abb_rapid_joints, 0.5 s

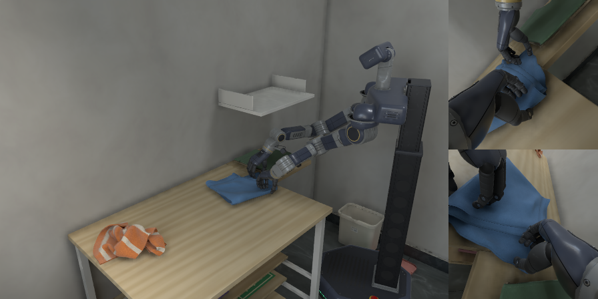R joints -7 58 -59 56 41 -57 1, 577 138 818, 8 -5 -100, 63 78 1, 31, tips 15 24 125, 21 70 126, 4 70 125, -12 70 122, -28 72 109. L joints -32 58 97 101 -14 -101 -102, 476 257 820, 11 -7 -99, -81 57 -13, 34, tips 15 -22 124, 21 -70 126, 4 -71 125, -12 -72 122, -27 -75 110. Torso joints 538. Base. Camera -41 1814 1735, 40 -83 -39, -90 -42 -3
T_ROB_R: MoveAbsJ [-7.3,58.2,-58.8,55.9,40.7,-56.6,1.3], vmax, fine, tool0;
T_ROB_R: g_MoveTo 30.9;
T_ROB_R: Set_thumb [15.1,24.1,124.6];
T_ROB_R: Set_index [20.8,69.6,125.7];
T_ROB_R: Set_middle [4.3,70.4,125.4];
T_ROB_R: Set_ring [-12.3,70.2,121.7];
T_ROB_R: Set_little [-28.0,72.4,109.2];
T_ROB_L: MoveAbsJ [-31.7,57.9,97.1,100.7,-13.9,-101.0,-101.8], vmax, fine, tool0;
T_ROB_L: g_MoveTo 33.5;
T_ROB_L: Set_thumb [15.0,-22.0,124.2];
T_ROB_L: Set_index [21.0,-70.4,125.7];
T_ROB_L: Set_middle [3.7,-70.6,125.0];
T_ROB_L: Set_ring [-12.5,-72.0,121.9];
T_ROB_L: Set_little [-27.4,-74.7,109.5];
Set_torso [538.4];
Set_base [0.0,0.0,0.0];

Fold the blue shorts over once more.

T_ROB_R: MoveAbsJ [-8.6,58.9,-58.4,53.8,41.1,-56.1,0.8], vmax, fine, tool0;
T_ROB_R: g_MoveTo 12.5;
T_ROB_R: Set_thumb [15.2,33.0,124.7];
T_ROB_R: Set_index [20.8,57.4,125.1];
T_ROB_R: Set_middle [4.3,60.9,125.4];
T_ROB_R: Set_ring [-12.2,60.5,121.7];
T_ROB_R: Set_little [-27.9,62.7,109.2];
T_ROB_L: MoveAbsJ [-32.0,58.1,96.7,99.8,-14.3,-99.9,-101.0], vmax, fine, tool0;
T_ROB_L: g_MoveTo 8.3;
T_ROB_L: Set_thumb [15.2,-29.7,124.4];
T_ROB_L: Set_index [21.1,-59.2,125.8];
T_ROB_L: Set_middle [3.7,-61.5,125.0];
T_ROB_L: Set_ring [-12.5,-60.6,122.0];
T_ROB_L: Set_little [-27.4,-65.9,109.5];
